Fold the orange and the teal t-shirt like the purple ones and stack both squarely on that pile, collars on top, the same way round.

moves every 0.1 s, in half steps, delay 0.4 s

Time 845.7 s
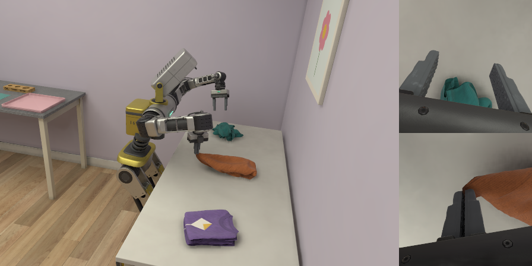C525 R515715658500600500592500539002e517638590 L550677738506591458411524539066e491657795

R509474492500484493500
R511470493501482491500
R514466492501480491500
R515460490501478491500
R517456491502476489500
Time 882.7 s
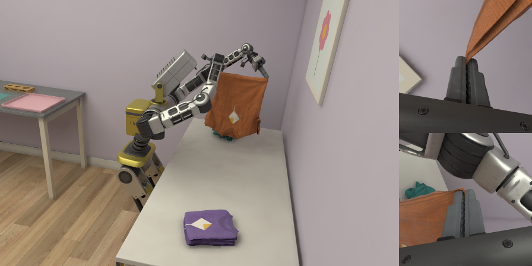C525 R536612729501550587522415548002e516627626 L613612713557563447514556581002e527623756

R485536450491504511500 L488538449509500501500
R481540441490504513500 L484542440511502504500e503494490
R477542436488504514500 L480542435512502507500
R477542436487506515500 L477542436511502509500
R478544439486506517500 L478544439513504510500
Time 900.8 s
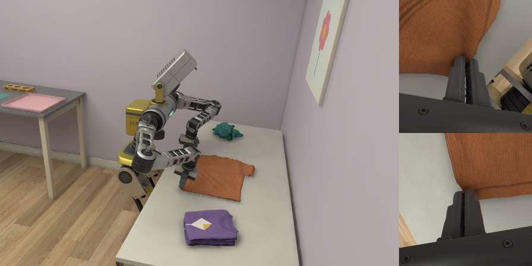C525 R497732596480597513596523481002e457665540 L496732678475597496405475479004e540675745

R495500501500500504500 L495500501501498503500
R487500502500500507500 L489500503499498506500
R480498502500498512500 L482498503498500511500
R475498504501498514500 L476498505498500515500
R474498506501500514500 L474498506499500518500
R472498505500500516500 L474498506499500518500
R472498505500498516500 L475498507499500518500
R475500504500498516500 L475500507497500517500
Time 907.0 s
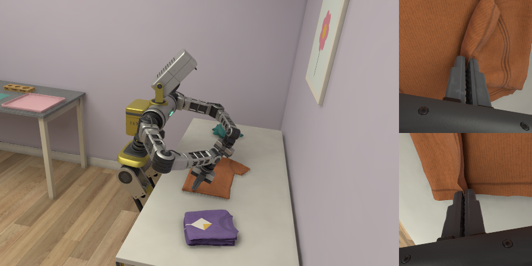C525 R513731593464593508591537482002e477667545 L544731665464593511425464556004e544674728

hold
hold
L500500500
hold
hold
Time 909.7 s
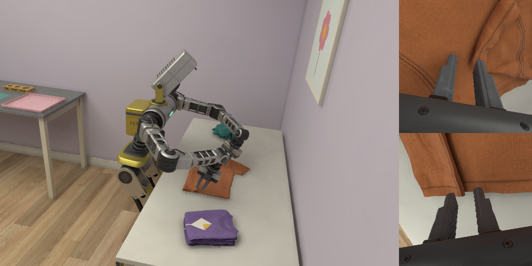C525 R520728591464593508591537482022e482666547 L555728660460591511428462559022e544673719

R573488485493500475500 L579486490488506468500
R573500485493500475500 L578500492488506468500
R572512484495500476500 L576516493488504468500
R569524484497500477500 L570526494488504468500
R558528487497500482500 L556534500490504473500
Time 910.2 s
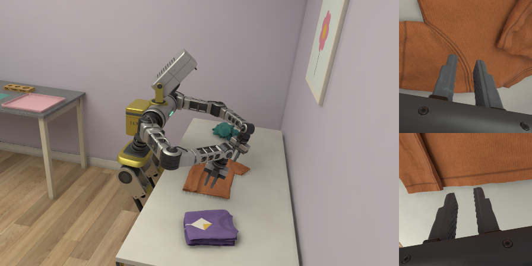C525 R533722588476597505595525480022e485664549 L569721658476597507426477563022e545666716

R544526491496500486500 L539532500492502482500
R523516497498500492500 L521518500494500490500
R505506499
L500500500
R500500500
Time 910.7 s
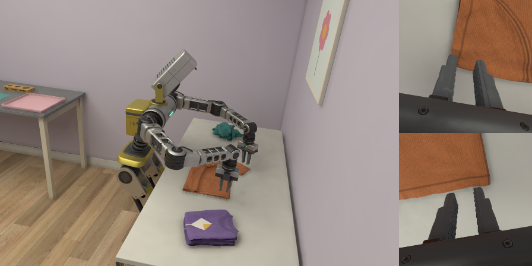C525 R551726584496600501598505480022e490666552 L589726656504600497426505567022e545667717

R500502500
R500506500 L498508499
R500514500501500498500 L497514501
R499518502 L499518502
R497516501 L500518500
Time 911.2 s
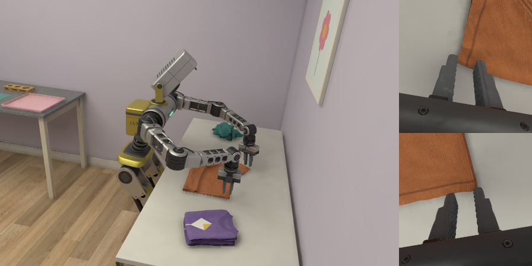C525 R555728583499600500598501480022e490666552 L591728656509599494427510567022e545668718

R497516501 L498518499
R500518500 L499518502
R500516500 L499518502
R499514502498498499500 L500516500
R500510500 L500510500
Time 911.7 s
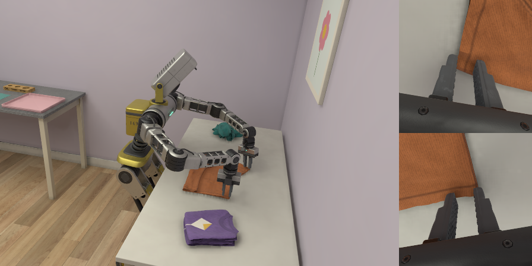C525 R554732583500600500598500480022e490668552 L591732656509599494427510567022e544670718

R500504500
hold
hold
hold
R500502500
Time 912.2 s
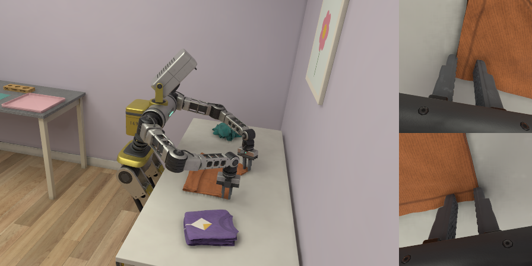C525 R554736584500600500598500480022e490669552 L591735656509599494427510567022e544672718

R500504500
R500506500
R500508500 L500504500
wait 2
R500506500502500501490 L500504500500500500490
R500506500502500501490 L500504500500500500490
R500506500500500500494 L500504500500500500491
R500506500500500500494 L501502498500500500494
R498506499500500500495 L501502498500500500494
L500504500500500500495
L500502500
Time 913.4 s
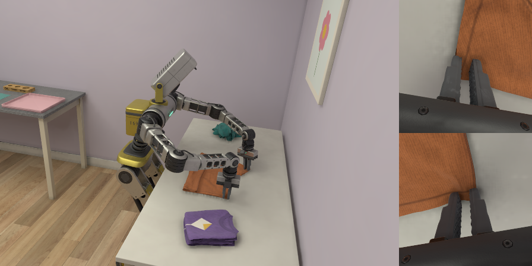C525 R554736584500600500598500480012e490670552 L591736656509599494427510567012e544672718

hold
hold
R500508500 L501504498
hold
R498506499
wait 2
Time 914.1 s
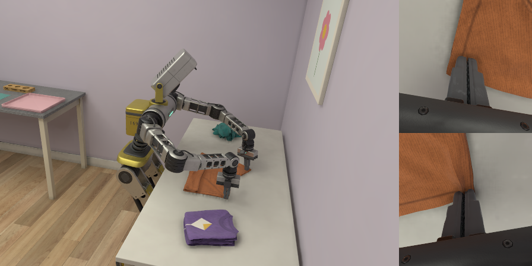C525 R554736584501600500598500481002e490670552 L591736656509599494427510567001e544672718

hold
R500508500
hold
hold
R498506499
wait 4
L500502500
R500508500
L501504498
hold
R498506499
hold
hold
hold
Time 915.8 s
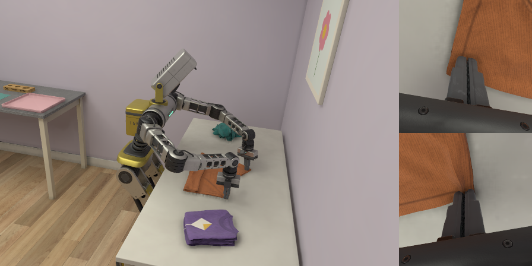C525 R554736584500600500598500480002e490670552 L591736656509599494427510567001e544672718

hold
hold
hold
hold
hold
hold
hold
hold
hold
hold
R500508500
hold
R498506499
hold
L500504500
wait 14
L500498500501500503500
L500494500504502505500
L501490498504502505500
L501486498504500505500
hold
hold
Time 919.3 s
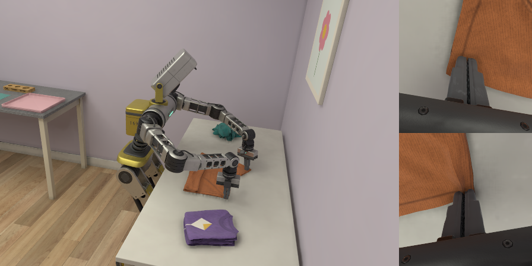C525 R554736584501600500598499480002e490670552 L591735656508600495427510567001e544672717

hold
L501500498502500504526
L501498498503500506500
L501496498503500506500
L500496500503500506500
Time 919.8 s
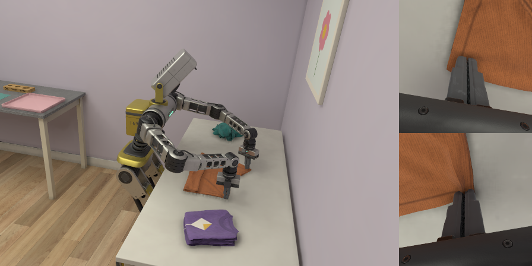C525 R554736584501600500598500481002e490670552 L591733656505600497427505568001e544670714

hold
hold
hold
hold
hold
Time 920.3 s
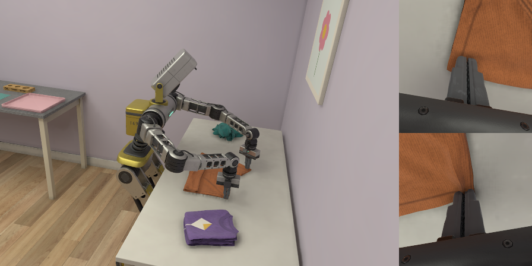C525 R554736584500600500598500481002e490670552 L591733656500600500427500568001e543670710

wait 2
L503506499
L503512499
L503516499
L503514499
L503510499
L500504500
hold
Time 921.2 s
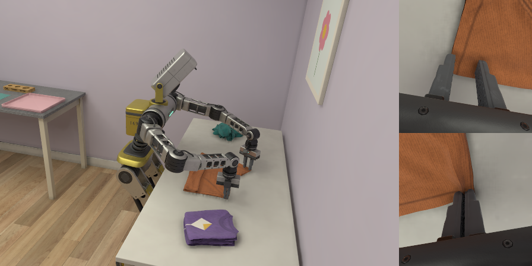C525 R554736584501600500598500481002e490670552 L591734656500600500427500568027e543670709

hold
hold
L502504501
L502506501
L500506500
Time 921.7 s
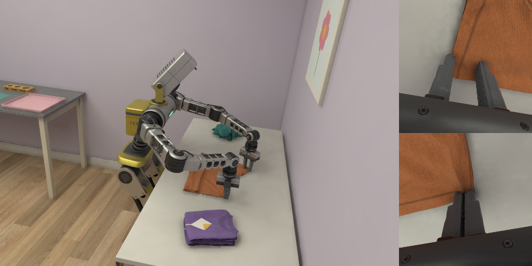C525 R554736584501600500598500481002e490670552 L591736656500600500427500568027e543671709

L500508500
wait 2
R500506500 L500508500500498500490
L500506500500498500490
L500508500500500500491
L500508500500500500491
L499506502502500501495
hold
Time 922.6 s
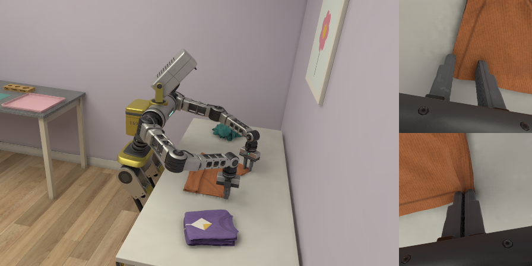C525 R554736584501600500598499480002e490670552 L591736656500600500426500567017e543672709

hold
L500508500
hold
hold
hold
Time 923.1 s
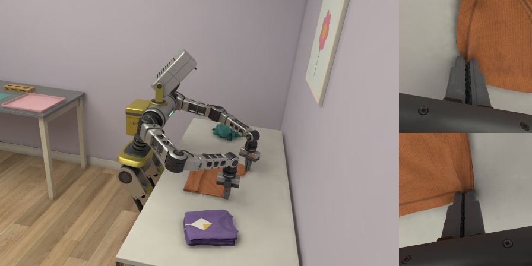C525 R554736584500600500598500480002e490670552 L591736656500600500426500567003e543672709

hold
hold
L500506500
hold
L500508500
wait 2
R498504499500500500500 L499502502498498499500
R498500499498500499500 L497496501498496499500
R498498499499500497500 L495486501498492499500
R497494501500500496500 L492476502499490497500
R495488501499500495500 L489470503498488496500
R495486501499500495500 L485466503496486495500
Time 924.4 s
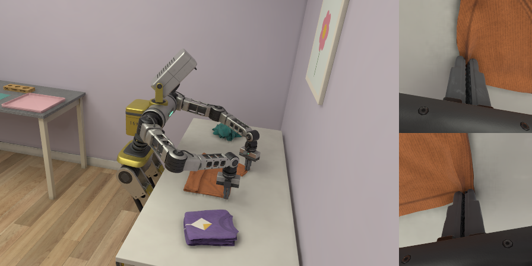C525 R554736584501600500598499480002e490670552 L591736656501600499425501567003e543671709

R493484500499502495500 L478462506497482494500
R492484502500500493500 L473460507497480494500
R489484503498500492500 L468460507497480494500
R487484502498500492500 L464462507496480495500
R486484504500500493500 L460466509496480495500
